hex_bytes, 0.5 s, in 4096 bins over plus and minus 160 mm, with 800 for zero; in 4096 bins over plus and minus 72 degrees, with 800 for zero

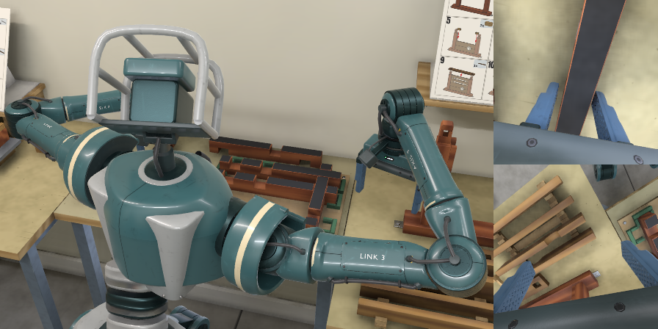R 269 714 875, 0 100 0, -81 0 58, 110. L -296 927 1318, 0 100 0, 96 0 -27, 43. Base. Camera 948, -1 58 81, 100 2 0

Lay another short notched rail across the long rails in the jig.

8008008008008008000008017FF7E9800800800DBE800800800
